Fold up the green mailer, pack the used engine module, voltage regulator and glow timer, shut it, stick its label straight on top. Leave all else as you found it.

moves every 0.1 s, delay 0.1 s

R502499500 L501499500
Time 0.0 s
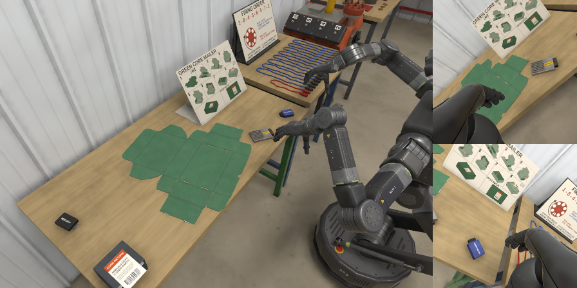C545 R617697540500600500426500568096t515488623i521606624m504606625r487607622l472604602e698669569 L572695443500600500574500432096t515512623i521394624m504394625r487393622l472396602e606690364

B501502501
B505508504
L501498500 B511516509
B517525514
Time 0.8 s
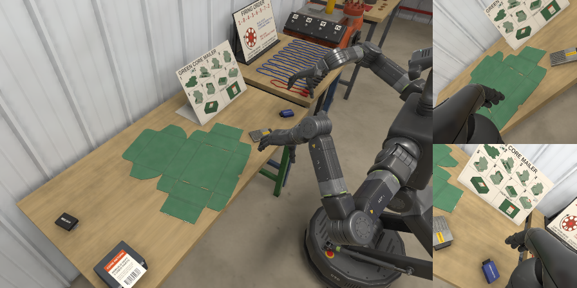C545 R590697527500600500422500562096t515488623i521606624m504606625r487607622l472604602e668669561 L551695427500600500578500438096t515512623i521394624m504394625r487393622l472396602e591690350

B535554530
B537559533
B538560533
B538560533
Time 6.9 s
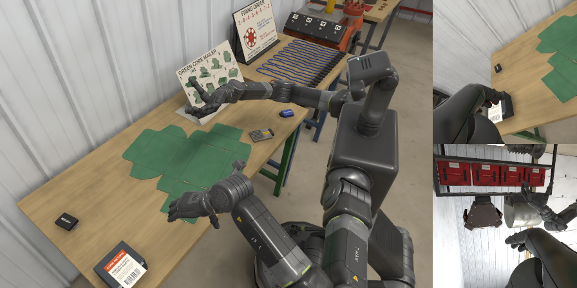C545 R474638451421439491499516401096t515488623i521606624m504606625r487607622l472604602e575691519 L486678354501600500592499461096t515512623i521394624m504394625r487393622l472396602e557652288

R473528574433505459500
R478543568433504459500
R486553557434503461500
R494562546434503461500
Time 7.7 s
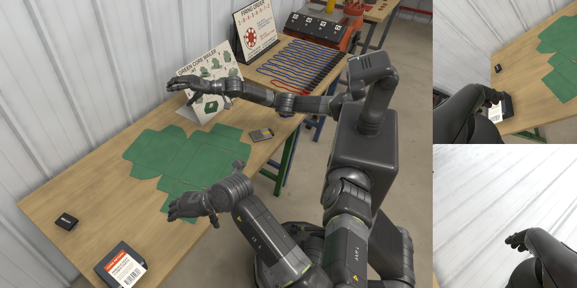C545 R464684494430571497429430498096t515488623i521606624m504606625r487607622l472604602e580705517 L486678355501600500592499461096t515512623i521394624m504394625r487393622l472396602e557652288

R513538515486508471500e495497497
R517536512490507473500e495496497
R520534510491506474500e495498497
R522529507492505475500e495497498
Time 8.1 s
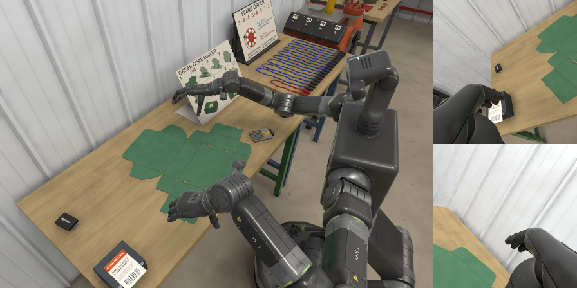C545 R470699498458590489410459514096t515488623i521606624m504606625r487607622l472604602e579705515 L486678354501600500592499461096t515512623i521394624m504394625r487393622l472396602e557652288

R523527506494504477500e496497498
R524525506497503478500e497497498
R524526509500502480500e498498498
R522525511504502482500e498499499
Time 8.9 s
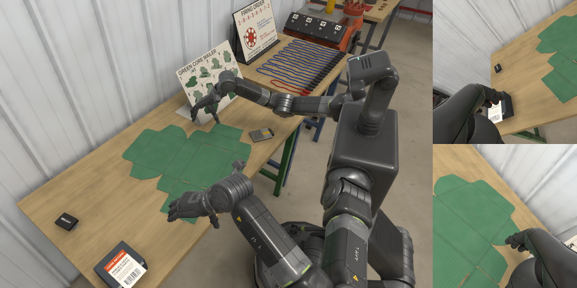C545 R490721507512599493404513524096t515488623i521606624m504606625r487607622l472604602e577704515 L486678355501600500592499461096t515512623i521394624m504394625r487393622l472396602e557652288

R509507506503501495500
R505503504502500497500
hold
R501498500500500500500
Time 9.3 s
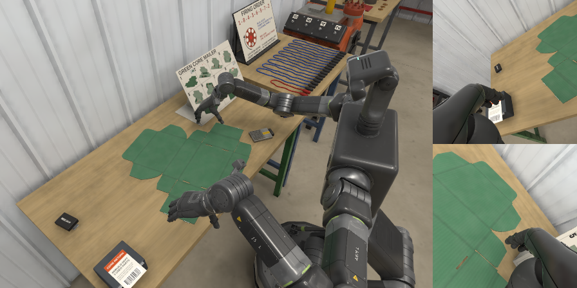C545 R492723508517598496405518525096t515488623i521606624m504606625r487607622l472604602e577704515 L486678355501600500592499461096t515512623i521394624m504394625r487393622l472396602e557652288

R501499500
hold
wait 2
R502498501
hold
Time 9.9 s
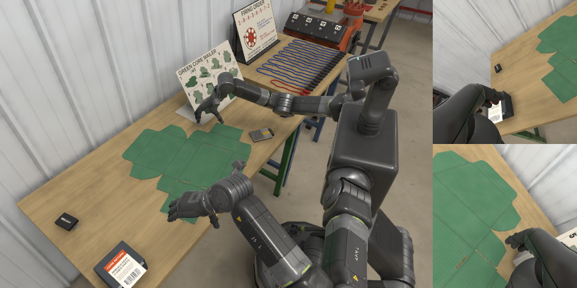C545 R492723508517598496405518525096t515488623i521606624m504606625r487607622l472604602e577704515 L486678355501600500592499461096t515512623i521394624m504394625r487393622l472396602e557652288

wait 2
L501499500
L499500499501499501500
L496502497
L492505495502498500500e495516499
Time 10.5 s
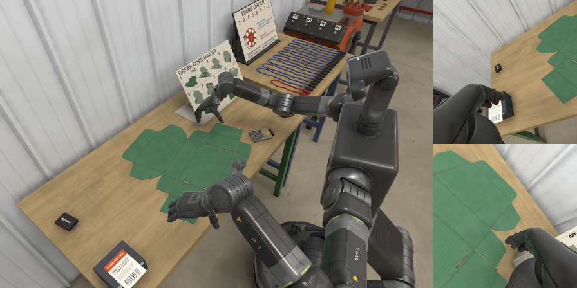C545 R492723509517598496405518525096t515488623i521606624m504606625r487607622l472604602e578704515 L485679354500600501592500462096t515512623i521394624m504394625r487393622l472396602e557654287

L488508493504497500500
L485513493505496499500
L481517493505496499500
L479521495504496498500e487533505
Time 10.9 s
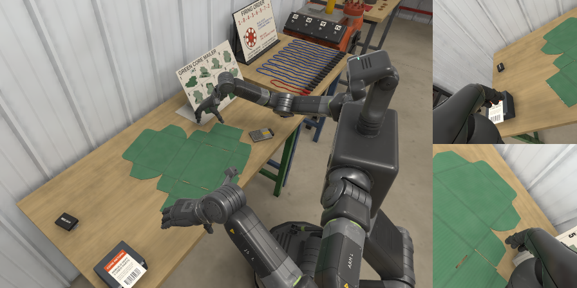C545 R492723508517598496405518525096t515488623i521606624m504606625r487607622l472604602e578704515 L480683351501600507594501466096t515512623i521394624m504394625r487393622l472396602e553665288

L478526499505496498500e483540510
L476530504505496497500e480543515
L475536510504497496500e477545521
L475537519503498496500e474544528
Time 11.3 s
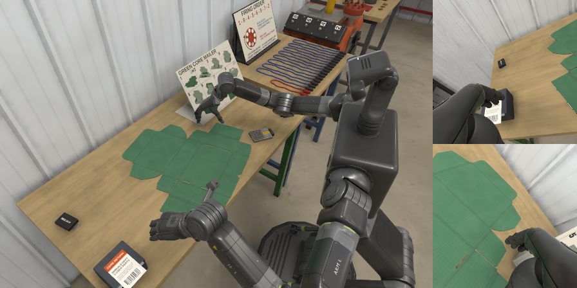C545 R492723508517598496405517525096t515488623i521606624m504606625r487607622l472604602e578704515 L468697352505599515596499471096t515512623i521394624m504394625r487393622l472396602e545683294

L477539529502499495500e473542534
L479538538501501495500e472539540
L482536547500503496500e472534545
L485533555499504496500e472529549
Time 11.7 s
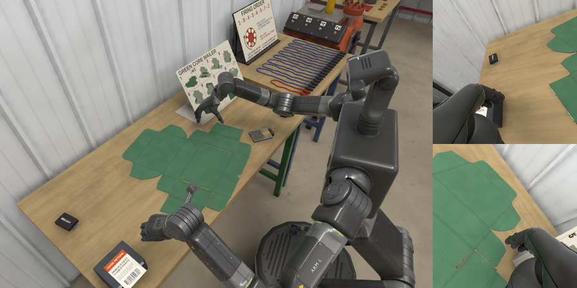C545 R492723508517598496405517525096t515488623i521606624m504606625r487607622l472604602e578704515 L460711364512598517595493471096t515512623i521394624m504394625r487393622l472396602e533699310

L489527561497505496500e473523553
L493522564495507497500e474518556
L497516566495508499500e478512556
L501510565494508500500e482507555
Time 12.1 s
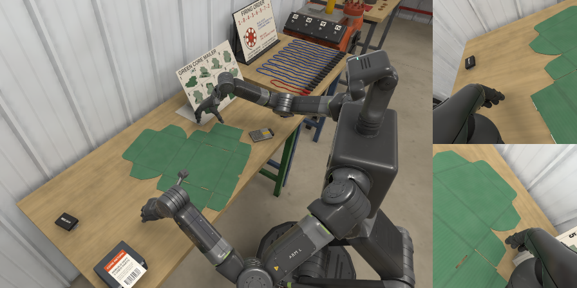C545 R492723509517598496405518525096t515488623i521606624m504606625r487607622l472604602e578704515 L455723392520598510591486462096t515512623i521394624m504394625r487393622l472396602e522707332

L504505563493507501500e485502553
L506501558493507502500e487499549
L508498552494507502500e491497544
L508496544495506503500e494496538
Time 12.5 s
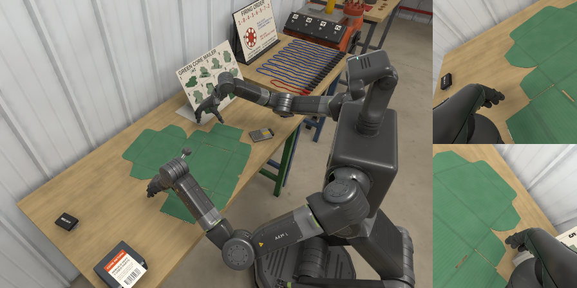C545 R492723509517598496405518525096t515488623i521606624m504606625r487607622l472604602e578704515 L456725416519598499587483454096t515512623i521394624m504394625r487393622l472396602e516707352

L508495536495505503500e496495532
L507496527496504502500
L505495520497503502500
L504497511
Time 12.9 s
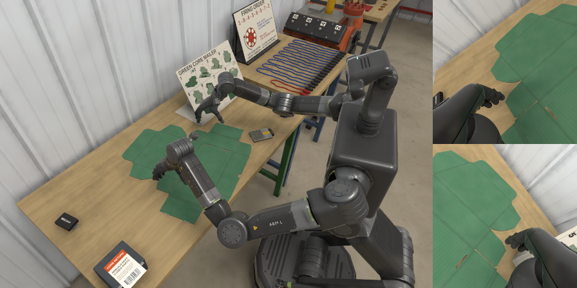C545 R492723509517598496405518525096t515488623i521606624m504606625r487607622l472604602e578704515 L458724427516598492585482450096t515512623i521394624m504394625r487393622l472396602e515704363

L502498504
hold
hold
hold
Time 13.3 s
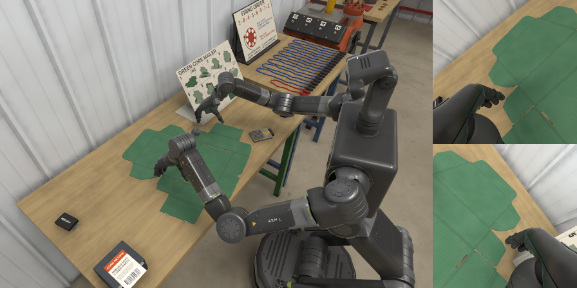C545 R492723509517598496405518525096t515488623i521606624m504606625r487607622l472604602e578704515 L459723429515598491585482450096t515512623i521394624m504394625r487393622l472396602e514704364

hold
hold
L502497499
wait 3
R488511505 L488511505
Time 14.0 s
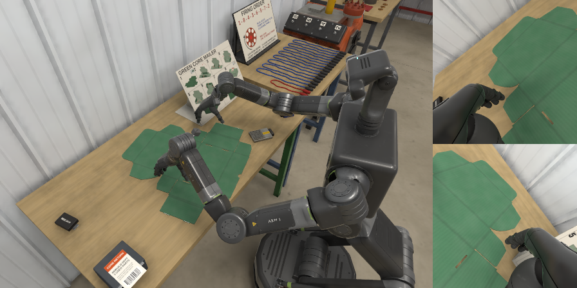C545 R492723509517598496405517525096t515488623i521606624m504606625r487607622l472604602e578704515 L459723429515598491585483450096t515512623i521394624m504394625r487393622l472396602e514704364

R475523511 L475523511
R468530514 L468531515
R469527514 L469528514
R481517508 L481517509
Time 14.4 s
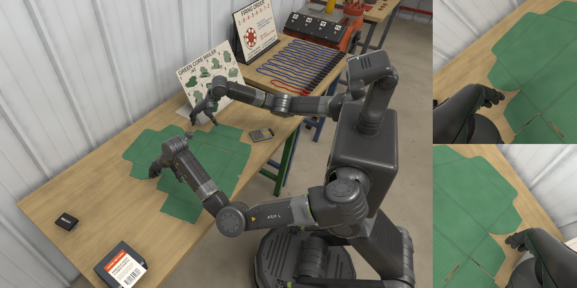C545 R482732513518598495405518525096t515488623i521606624m504606625r487607622l472604602e571701509 L449733433516598491585482450096t515512623i521394624m504394625r487393622l472396602e514701372

R494505503
hold
hold
hold
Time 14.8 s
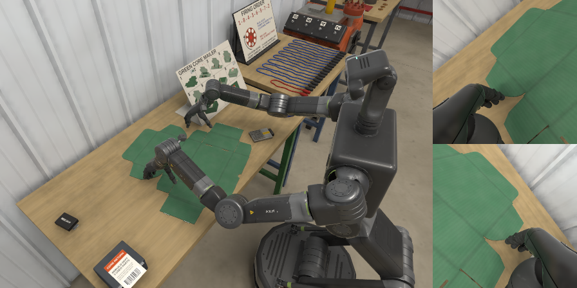C545 R479735514517598496405518525096t515488623i521606624m504606625r487607622l472604602e570701508 L446735435515598491585482450096t515512623i521394624m504394625r487393622l472396602e514701374

hold
R500499499 L500500500
R500499499 L500499500
R500499499
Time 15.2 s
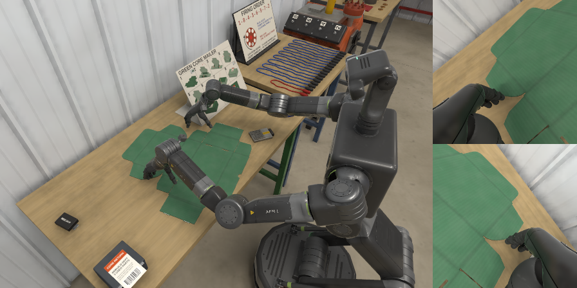C545 R478736514517598496405518525096t515488623i521606624m504606625r487607622l472604602e570700508 L445736435515598491585482450096t515512623i521394624m504394625r487393622l472396602e514701374

hold
L501499500
hold
R502506499 L502507500
R503520499 L503521499
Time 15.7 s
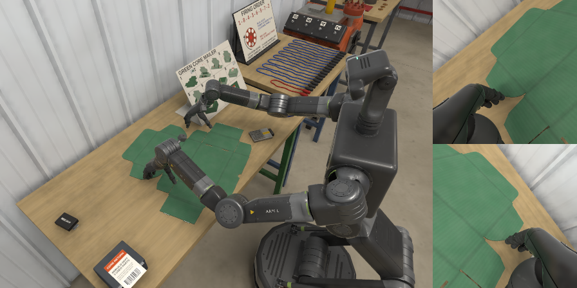C545 R478736514517598496405517525096t515488623i521606624m504606625r487607622l472604602e570701508 L445736435515598491585483450096t515512623i521394624m504394625r487393622l472396602e514701374

R503527498 L503527498
R502521498 L503521499
R501510494 L505510503
R502505491 L509505505
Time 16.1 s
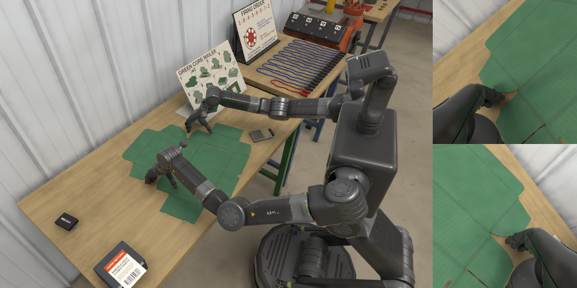C545 R479744513516599496405517525096t515488623i521606624m503606625r487607622l472604602e572705507 L446744435514599492585484450096t515512623i521394624m503394625r487393622l472396602e516705374

R503504487 L512505507
R505504486499499499500 L514504505
R506503489 L513504503m503501501
R505503494m502498501
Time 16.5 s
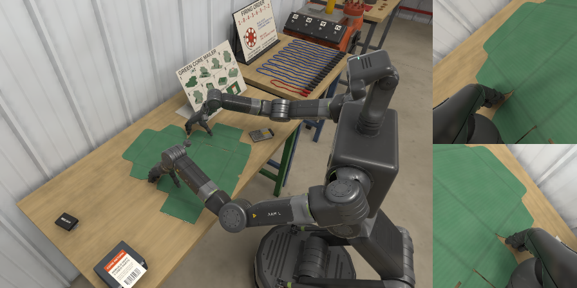C545 R480745509515599496404515525096t515488623i521606624m502609624r487607622l472604602e573707507 L450744437513599492585485450096t515512623i521394624m502390624r487393622l472396602e517708373

Rm503496502 Lm503504502
R503503498 Lm503505502
Rm503495502 Lm503506502
Rm503494502 Lm503506502
Lm503507502 B500504499
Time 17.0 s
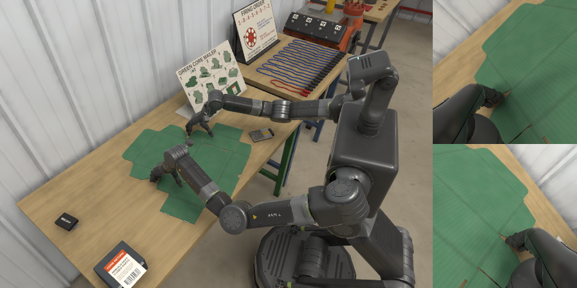C545 R480744509515599496404515525096t515488623i521606624m504609625r487607622l472604602e573708507 L450744438513599492585485450096t515512623i521394624m504391625r487393622l472396602e517708373

Rm502493501 B499517496
Lm502507502 B498532493
Lm500507502 B498542491
Lm499507501 B498542491
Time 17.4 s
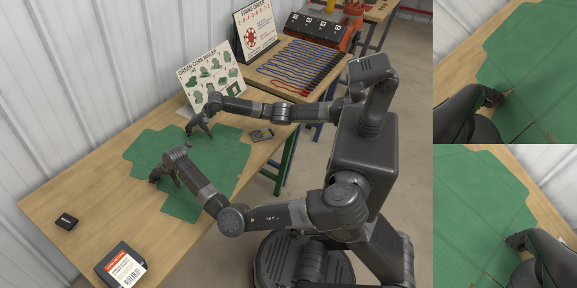C545 R479745502514599496405515527096t515488623i521606624m504605625r487607622l472604602e571708497 L448744432513599492584485448096t515512623i521394624m508395626r487393622l472396602e513708364

B498533493
Rm501498501 Lm498503501 B498516496
Rm501499501 Lm496501501 B494508494
Rm501500501 Lm496500501 B486512486
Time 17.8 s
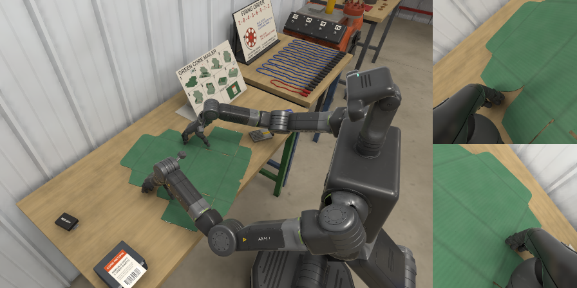C545 R477744493515599496405515528096t515488623i521606624m506604625r487607622l472604602e570707489 L444744424513599492583485447096t515512623i521394624m505398625r487393622l472396602e509708357

Rm499500501 Lm498499501 B475524475
Rm499497502 Lm500499501 B466535466
Rm498492503 Lm501501501 B460541460
Rm499490503 Lm502504502 B458544458
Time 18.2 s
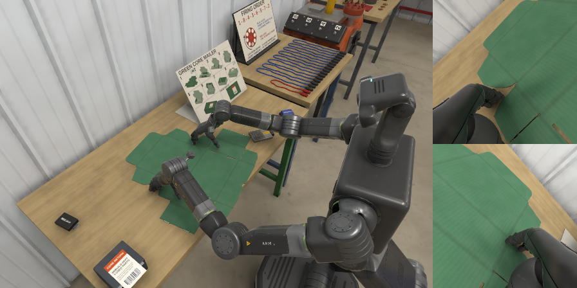C545 R496744487514599494409515538096t515488623i521606624m505611625r487607622l472604602e585708475 L456744421512599490577485438096t515512623i521394624m502390625r487393622l472396602e513708349

Rm498489502 Lm502505502 B458544458
Rm499490502 Lm502507502 B462540462
Rm499492501 B468534467
Lm502508501 B477524477
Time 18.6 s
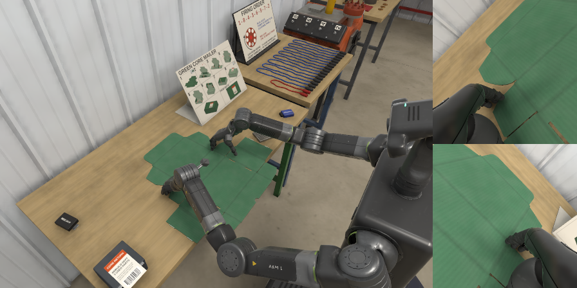C545 R512744478513599493413515546096t515488623i521606624m504605626r487607622l472604602e602708455 L466744416511599489571485431096t515512623i521394624m504390625r487393622l472396602e516708339

L502505501m501508501 B486513487
Lm501508501
Rm500497501
Rm500498501 Lm501507501
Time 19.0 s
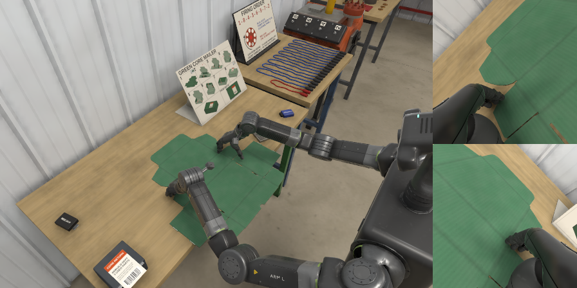C545 R515744476513599492413515548096t515488623i521606624m505601626r487607622l472604602e605707451 L468744416510599489570485430096t515512623i521395624m503395625r487393622l472396602e516708336

Rm499501501
Rm498503500
Rm498504500 Lm502503502
Rm498504500
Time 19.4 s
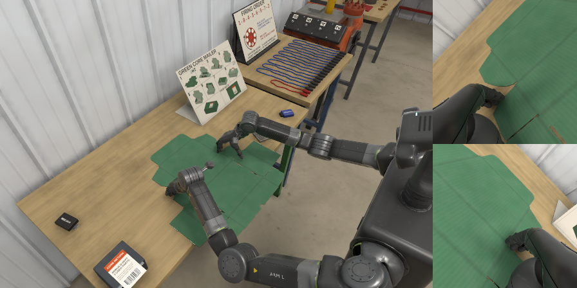C545 R515744476513599492413515548096t515488623i521606624m504602625r487607622l472604602e605708451 L468744416510599489570485430096t515512623i521394624m504395626r487393622l472396602e516708336

Rm498505500
Rm498506500 Lm502503501
Rm498507500 Lm502502501
R501497503500500500500m498507500 L500497501500500500500
R506486516m499505500 L497487506499502499500i500499500
R512474529500500502500t500503501i500497501m500499500r500497500l500498501 L498476511499504498500t500497501i500502501m501502500r500503500l500502501
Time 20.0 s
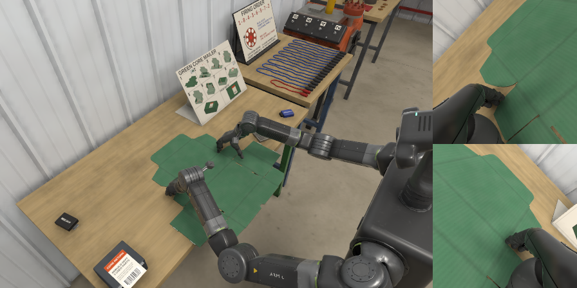C545 R516743479513599493413515548096t515488623i521606624m503609626r487607622l472604602e605707452 L467743417510599489569485429096t515512623i521394624m505397627r487393622l472396602e516707337

R514472529504494510500t500508501i500492501m501490499r500492500l500494503 L515476512500506499500t500492501i500508501m499506499r500508500l500506503
R511478519507485519500t500511501i500489501m501486500r500488500l500492504 L534486508502507501500t500489501i500512501m499509499r500512500l500508504
R508486510509480524500t500512500i500488500m501489500r500488500 L545496506503507502500t500488500i500512500m499510499r500512500
R506489507510480526500t500512500i500489500m500488500r500488500l501496502 L546499505503507502500t500488500i500511500m499511500r500512500l501505502
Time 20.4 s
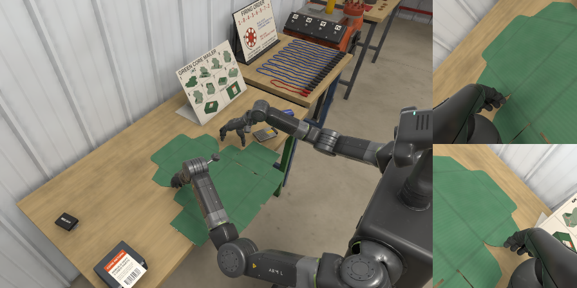C545 R519734488491600501406492532080t515499624i521594625m504596625r488594622l472597606e617710458 L478736421508599490563487423079t515501624i521407626m504406625r488405622l472403606e517708337

R505493506510479526500t500505501i500498500m500498500r500495500l501494503 L547501505503507502500t500494501i500502500m500502500r500506500l501507503
R504493506510479526500t501520499i500490500m500493499r500496500l500493503 L546501505503507501500t501480499i500510500m500506499r500505500l500508503
R504493506510480526500t500502500i500498500m500496500l499500500 L545501505503507501500t500497500i500503500m500504500
R504494507509481525500t500509499i500495500l500499500 L545501505503507501500t500488499i500507500m500505500
